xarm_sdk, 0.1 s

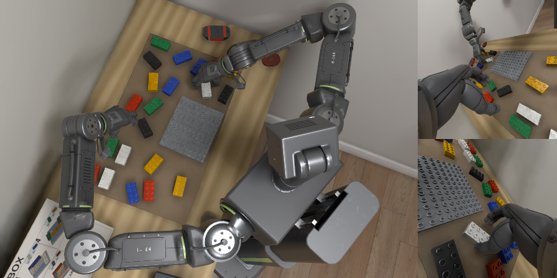R 429 -174 50, 0 0 -100, 67 74 0, 50, tips 13 8 105, 20 71 106, 5 71 105, -8 33 55, -18 33 50. L 474 152 197, 0 0 -100, 12 99 0, 51, tips 13 -8 105, 20 -71 106, 5 -71 105, -8 -34 56, -18 -33 50. Base. Camera 137 322 1346, 12 -27 -96, -73 -67 10
right.set_servo_cartesian([428.7, -173.7, 50.5, -179.8, -0.1, 138.0])
right.set_gripper_position(529)
right.move_thumb(12.7, 8.1, 104.7)
right.move_index(19.6, 70.6, 105.5)
right.move_middle(5.1, 71.1, 105.3)
right.move_ring(-8.3, 33.4, 55.2)
right.move_little(-17.6, 32.9, 49.8)
left.set_servo_cartesian([474.3, 151.9, 197.1, -179.9, -0.1, 173.0])
left.set_gripper_position(534)
left.move_thumb(12.8, -8.1, 104.7)
left.move_index(19.6, -71.4, 105.5)
left.move_middle(5.2, -71.3, 105.3)
left.move_ring(-8.4, -33.6, 55.8)
left.move_little(-18.2, -33.2, 49.6)
base.move(0.0, 0.0, 0.0)

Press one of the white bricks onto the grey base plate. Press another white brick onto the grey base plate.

right.set_servo_cartesian([428.8, -173.8, 50.5, -179.8, -0.1, 138.0])
right.set_gripper_position(534)
right.move_thumb(12.8, 7.8, 104.7)
right.move_index(19.6, 70.8, 105.5)
right.move_middle(5.1, 71.4, 105.3)
right.move_ring(-8.4, 33.5, 55.5)
right.move_little(-17.3, 32.9, 49.8)
left.set_servo_cartesian([468.9, 167.1, 169.4, -179.9, -0.1, 160.0])
left.set_gripper_position(539)
left.move_thumb(12.9, -7.8, 104.7)
left.move_index(19.5, -71.6, 105.5)
left.move_middle(5.2, -71.4, 105.3)
left.move_ring(-7.7, -33.6, 55.5)
left.move_little(-18.1, -33.3, 49.6)
base.move(0.0, -0.1, 0.0)
